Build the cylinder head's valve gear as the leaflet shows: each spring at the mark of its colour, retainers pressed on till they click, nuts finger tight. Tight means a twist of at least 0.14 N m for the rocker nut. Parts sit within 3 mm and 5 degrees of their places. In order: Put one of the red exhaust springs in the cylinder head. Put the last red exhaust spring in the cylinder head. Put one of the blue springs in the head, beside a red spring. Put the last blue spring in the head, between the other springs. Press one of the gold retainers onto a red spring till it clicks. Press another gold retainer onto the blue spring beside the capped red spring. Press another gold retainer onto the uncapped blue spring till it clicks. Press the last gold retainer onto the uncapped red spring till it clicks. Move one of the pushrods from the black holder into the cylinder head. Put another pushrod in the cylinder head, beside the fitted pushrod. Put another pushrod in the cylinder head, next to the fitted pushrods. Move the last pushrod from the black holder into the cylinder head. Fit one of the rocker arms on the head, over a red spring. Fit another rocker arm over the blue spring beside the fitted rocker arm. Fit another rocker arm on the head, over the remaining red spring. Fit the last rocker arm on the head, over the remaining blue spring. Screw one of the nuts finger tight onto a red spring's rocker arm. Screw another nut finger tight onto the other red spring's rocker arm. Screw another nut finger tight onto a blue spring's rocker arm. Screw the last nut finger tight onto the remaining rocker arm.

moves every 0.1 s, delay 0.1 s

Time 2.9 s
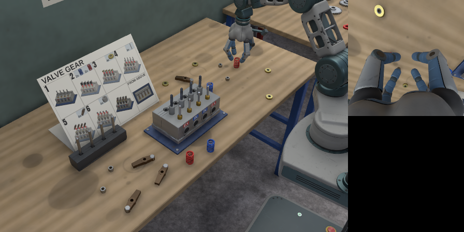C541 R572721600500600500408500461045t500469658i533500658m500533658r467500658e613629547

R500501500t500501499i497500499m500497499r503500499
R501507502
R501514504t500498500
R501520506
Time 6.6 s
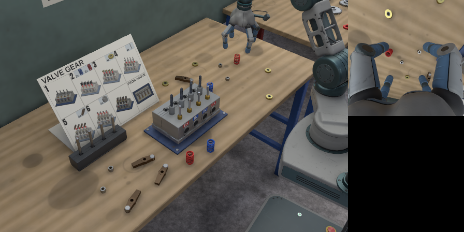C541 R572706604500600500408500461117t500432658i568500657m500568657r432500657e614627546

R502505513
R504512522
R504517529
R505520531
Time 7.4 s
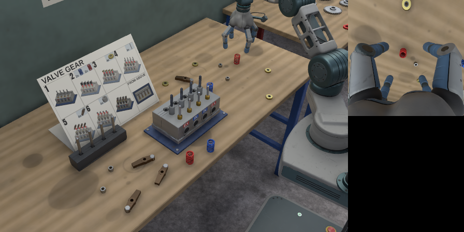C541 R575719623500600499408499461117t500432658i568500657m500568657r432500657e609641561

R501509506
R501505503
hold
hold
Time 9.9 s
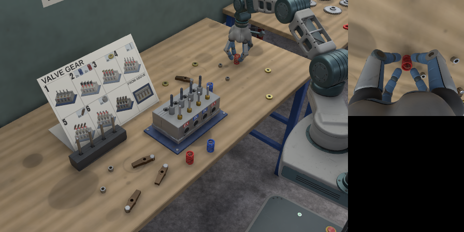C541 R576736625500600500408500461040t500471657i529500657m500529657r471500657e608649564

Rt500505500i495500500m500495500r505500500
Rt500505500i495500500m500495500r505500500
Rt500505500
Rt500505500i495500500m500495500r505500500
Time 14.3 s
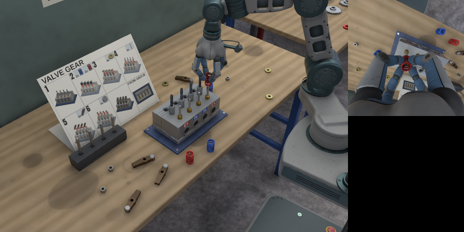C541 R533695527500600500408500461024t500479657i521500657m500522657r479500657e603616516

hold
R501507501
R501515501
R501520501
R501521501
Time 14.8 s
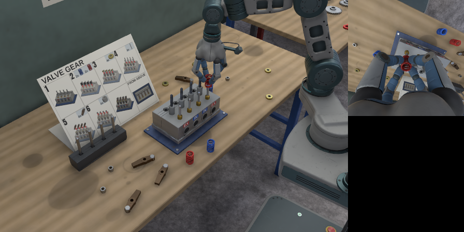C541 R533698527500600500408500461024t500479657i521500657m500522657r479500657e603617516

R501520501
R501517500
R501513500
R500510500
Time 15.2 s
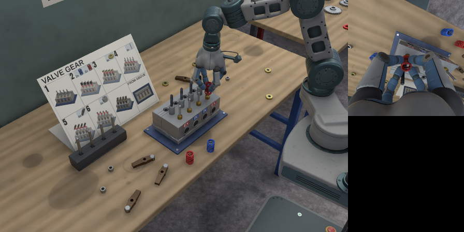C541 R534707527500600500408500461024t500479657i521500657m500522657r479500657e601618516

R500511500
R500510501
R501505502
hold
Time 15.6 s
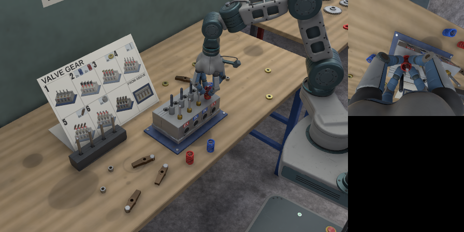C541 R533711527500600500408500461024t500479657i521500657m500522657r479500657e600619517

hold
hold
R500500500500500500500
hold
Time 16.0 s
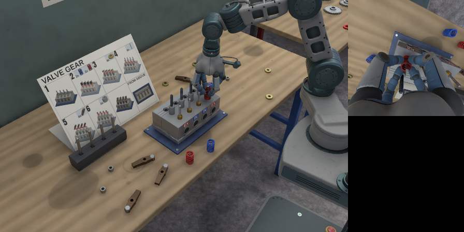C541 R533711527499600500408499461024t500479657i521500657m500522657r479500657e600619517

hold
hold
R500500500500500500500
hold
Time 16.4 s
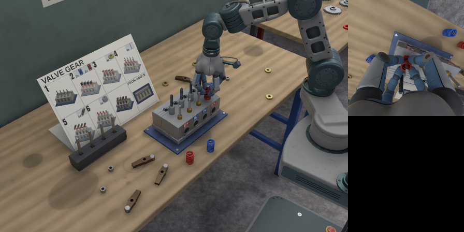C541 R533712527499600499408499461024t500479657i521500657m500522657r479500657e600619517

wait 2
Rt500506497i490500495m500489495r510500495
R501500502t500502499i497500499m500497499r503500499
R501499503501501499500t500499500i501500500m500501500r499500500
Rt500496500i503500500m500503500r497500500
Rt500496500i504500500m500504500r496500500
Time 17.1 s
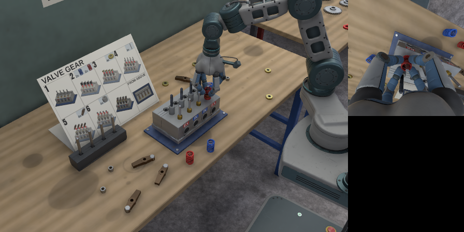C541 R534711527500600500408500461026t500479657i523500657m500523657r478500657e600619517

hold
R500500501t500498500
hold
hold
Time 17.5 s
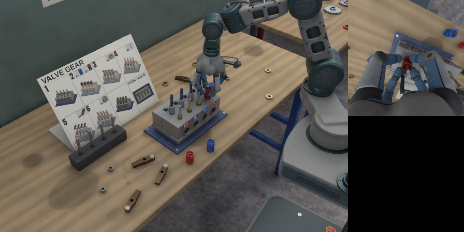C541 R534711527500600500408500461033t500474657i527500657m500526657r474500657e600619517

Ri499500500m500502499
hold
hold
hold
hold
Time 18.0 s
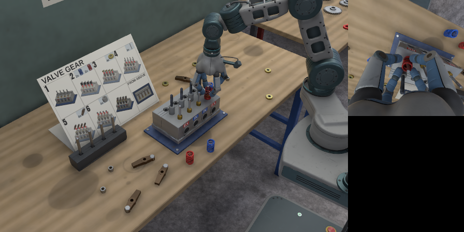C541 R534712527500600500408500461033t500474657i526500657m500526656r474500657e600619516

hold
R498492500m500503501
R498483500
R499478500m500502501
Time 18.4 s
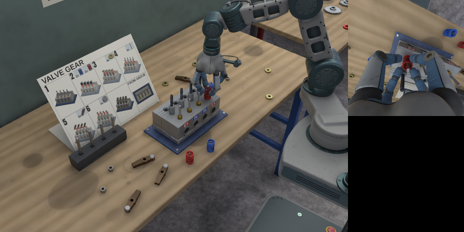C541 R534709527500600500408500462035t500474657i526500657m500528657r474500657e600618516

R500477500i501500500m500499500
R500476500t500499500r499500500
R499476498m500498500
R497477490
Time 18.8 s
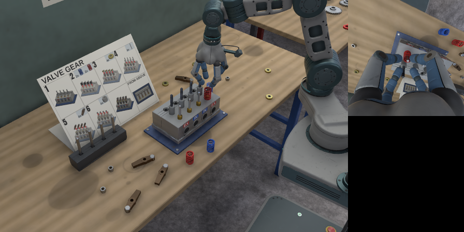C541 R534699527500600500408500462035t500474657i526500657m500528657r474500657e603617516

R494480480500501500500
R489489465
R485499454500502500500
R484507450500503500500
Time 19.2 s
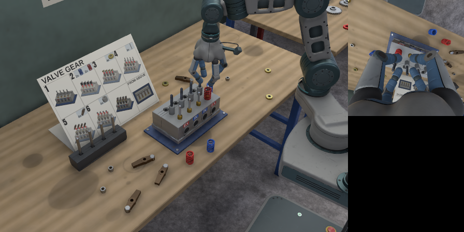C541 R530692516500600500407500463035t500473657i527500657m500527657r473500657e602616513

R484513450499503500500
R484517451499503500500
R485520451500503500500
R485522452500503500500
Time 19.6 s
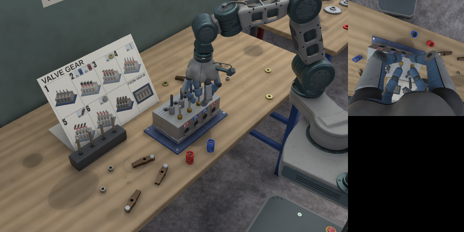C541 R523699492500600501405500468035t500473657i527500657m500527657r473500657e591617504

R486525454499502500500
R487527458499502500500e478513483
R488528462500502501500
R491528471500502501500
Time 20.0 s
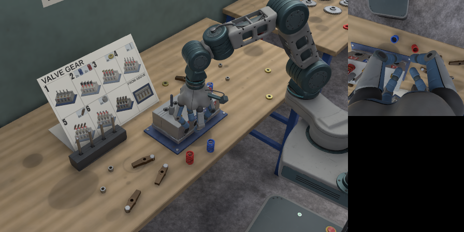C541 R518710475501600500404501471035t500473657i527500657m500527657r473500657e583620498

R493526480
R496520490
R499513496
R500507499
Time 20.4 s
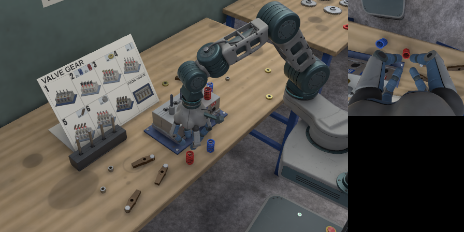C541 R515720467500600500404500473035t500473657i527500657m500527657r473500657e576625492

hold
hold
hold
R500506501t500497500i503500500m500503500r497500500
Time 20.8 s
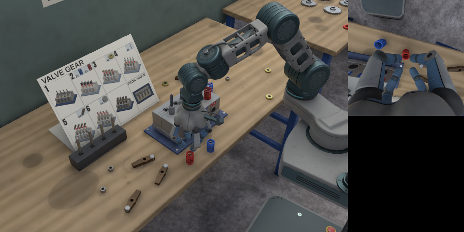C541 R515721467500600500404500472035t500473657i527500657m500527657r473500657e576625492

R501514501
R501521501
R500524501
R500523501
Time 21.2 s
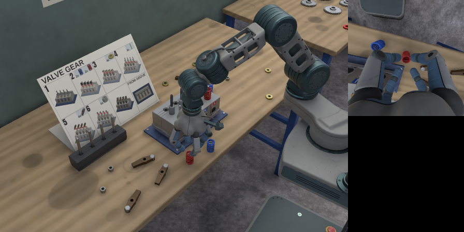C541 R515729467500600500404500472040t500470657i529500657m500529657r471500657e573628491

R501519501
R501514501
R500509500
R500504500
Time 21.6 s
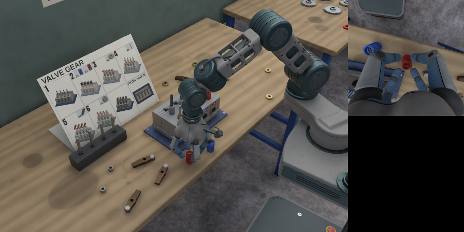C541 R515736468500600500404500472040t500470657i529500657m500530657r471500657e571630490

R500501500
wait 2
Rt500504500i495500500m500496500r504500500
hold
Rt500504500i495500500m500496500r504500500
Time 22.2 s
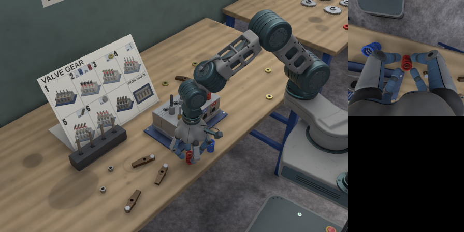C541 R515736468500600500404500472039t500471657i529500657m500529657r471500657e571630490

Rt500504500i495500500m500496500r505500500
Rt500504500i495500500m500496500
Rt500504500i495500500m500496500r504500500
Rt500504500i498500500m500495500r505500500
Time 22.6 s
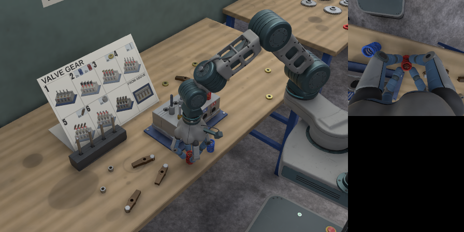C541 R515736468500600500404500472029t500476657i523500658m500524657r476500657e571630490

Rt500505500i500500499m500501500r499500500
Rt500502499i495500498m500496498r504500498
Rt500505497i488500495m500490495r510500495
Rt500508495i483500492m500483492r516500492
hold
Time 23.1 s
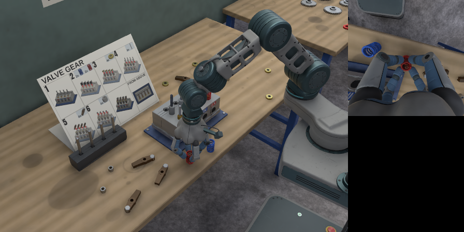C541 R515736468500600500404500472025t500479657i521500657m500523657r478500657e571630490

Rr515500493
R500495500
R500487500
R499475503
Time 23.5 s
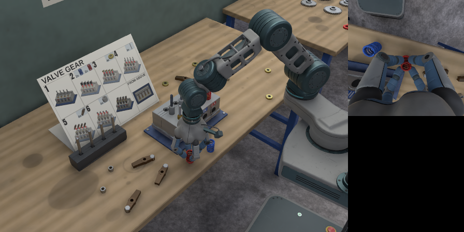C541 R515733468500600500404500472024t500480656i521500657m500523657r478500657e572629490

R498463508500499500500
R496455514500497500500
R496451519500497500500
R495452523500496499500
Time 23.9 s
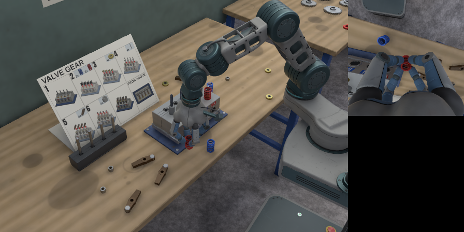C541 R514718472499600500405499470024t500480656i521500657m500523657r478500657e576625493

R493454527500496499500
R491458531500496500500
R491464535500496500500
R491474536501497499500
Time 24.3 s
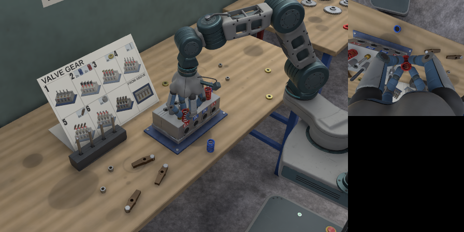C541 R511698484499600499407499464024t500480656i521500657m500523657r478500657e581620499

R491486533501498499500
R493496525
R496504516500499500500
R498506508
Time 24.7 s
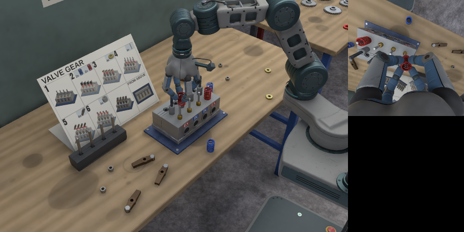C541 R508694497500600499408500461024t500480656i521500657m500523657r478500657e579621504

Ri484501493m500484493r515501494
Ri484501493r515501494
Ri484501493r515501493
Ri484501493r515501493
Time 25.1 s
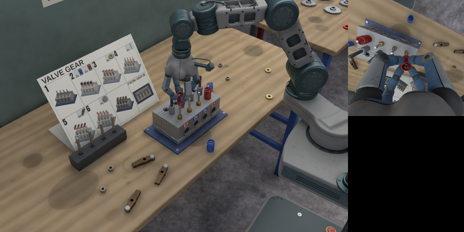C541 R508695498500600500408500461024t500480656i521500657m500523657r478500657e579621504

R500500500i484501493r515501493
Ri484502492m500484492r515502493
R500504500i484502492r515502493
R500511500t500507497i484502492r515502493e500505502
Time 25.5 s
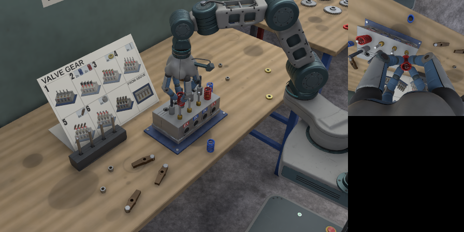C541 R507695498500600500408500461024t500480656i521500658m500523657r478500657e579621504

R500517500i485502492r515502492
R500520501i485502493r515502493
R500521500i485502493r515502493
R500518500i485502493r515502493
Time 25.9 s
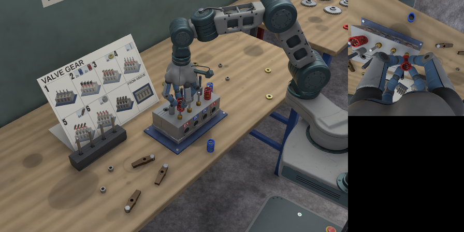C541 R507704498500600500408500461024t500480656i521500657m500522657r478500657e577624505

R500514501i484502492r515502493
R500512501i484502492r515502493
R500510500i484502492r515502493
R501509500i485502493r515502493
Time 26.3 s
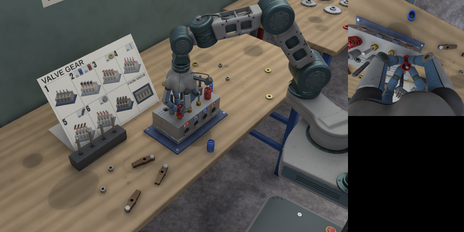C541 R507709498500600500408500461024t500480657i521500657m500522657r478500657e576625505

R501506501i485502493r515502493
Ri485502493r515502493
Ri485502493r515502493
Ri485502493r515502493
Ri485502493r515502493
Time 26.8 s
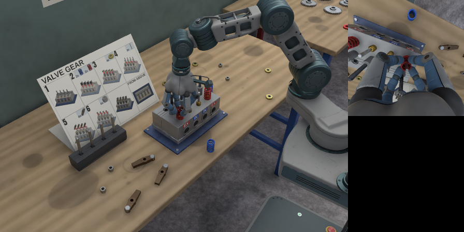C541 R507711498500600499408500461024t500480657i521500657m500522657r478500657e576625505

Rt500504499i492501497m500492497r508501497
Rt500501500i499500500m500501500r499500500
Rt500498500i502500500m500502500r498500500
Rt500496500i504500500m500504500r496500500
hold
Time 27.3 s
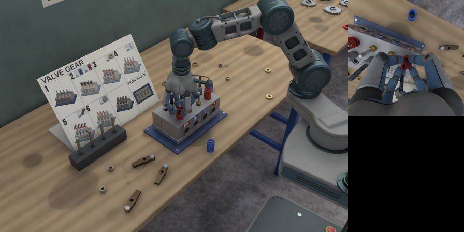C541 R507711498500600500408500461027t500478657i522500658m500525657r476500658e576625505

Rt500497500
hold
R500500499
hold
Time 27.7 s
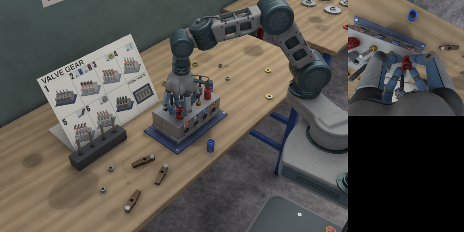C541 R507711498500600500408500461033t500475657i525500658m500527657r474500657e576625505

hold
hold
R500492500
R500483500
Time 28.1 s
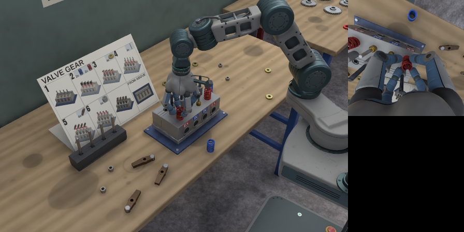C541 R507711498500600500408500461034t500475657i525500658m500527657r474500657e576625505

R500478500
R500477500i502500500m500499500
R502480499t500499500
R506484497r499500500
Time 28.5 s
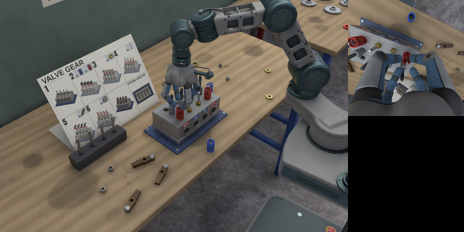C541 R507701498500600500408500461033t500475657i526500658m500527657r474500657e578623505

R516494490t500498500
R528504483m500501500
R537513478
R541519476
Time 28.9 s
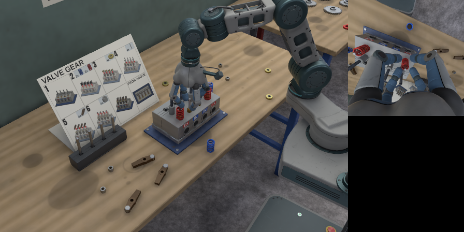C541 R516700493500600500408500461035t500473657i527500658m500527657r473500658e584620504

R539525477500500500500
R533529480
R523530486
R515528492
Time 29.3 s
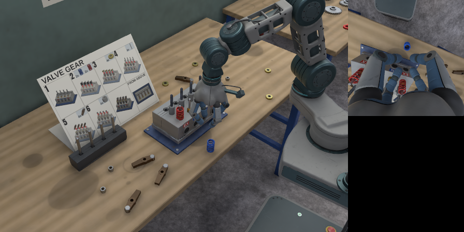C541 R532712484499600500408500461036t500473657i527500658m500527657r473500658e595617503

R508522496
R503515498
R500507499
R500502500
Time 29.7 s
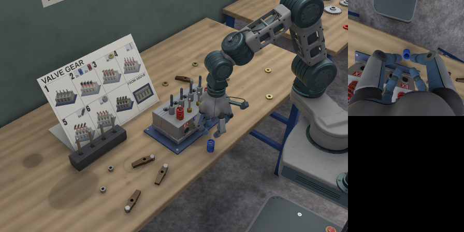C541 R535720482500600500408500461036t500473657i527500658m500527657r473500658e593618501

hold
hold
R499507500t500498500i503500499m500502500r498500500e498505499
R499514500e495507498
R499521499r498500500
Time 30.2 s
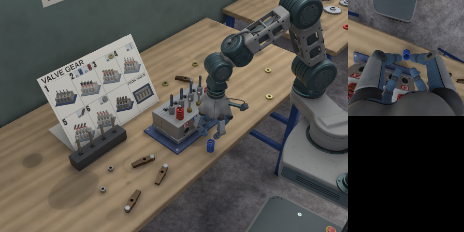C541 R535723482500600500408500461037t500472657i528500658m500528657r472500658e593618501

R499524499i501500500
R499524500
R500519500
R500514500
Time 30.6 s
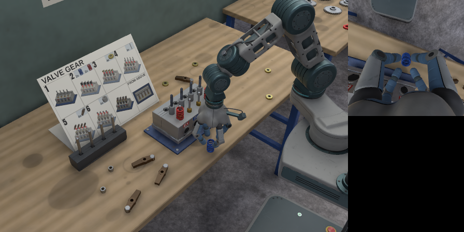C541 R534733482500600500408500461040t500471657i530500657m500529657r471500658e588622499

R500509500
R500505500
R500501500
hold
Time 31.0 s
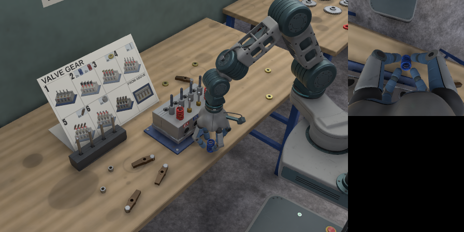C541 R534736482500600500408500461040t500471657i530500657m500529657r471500658e586623499

hold
Rt500504500i495500500m500495500r505500500
hold
Rr505500500
Rt500504500i495500500m500495500r505500500
Rt500504500i495500500m500495500r505500500
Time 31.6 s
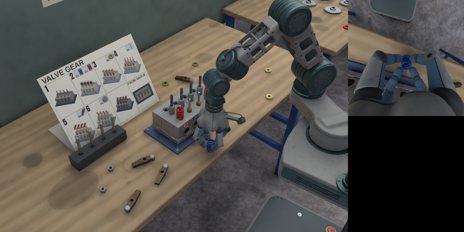C541 R534736482500600500408500461032t500474657i526500657m500525657r475500658e586623499

Rm500495500r505500500
Rt500504501i501500500m500499500r501500500
Rt500502499i495500497m500494497r506500497
Rt500506497i489500495m500489494r512500494
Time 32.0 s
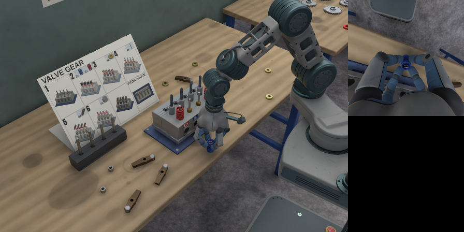C541 R534736482500600500408500461026t500478658i523500658m500523658r478500658e586623499

Rt500509495i483500493m500483492r517500492
Ri485500493m500485492r515500492
Rt500508496m500485493r515500493
hold
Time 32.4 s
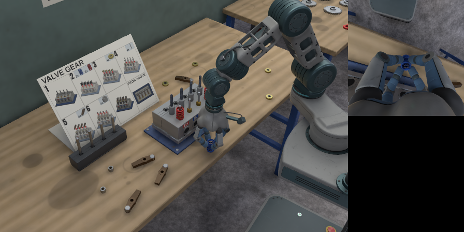C541 R534736482500600500408500461024t500478657i522500657m500521657r479500657e586623499

Rm500486493
hold
R500498500
R500491500
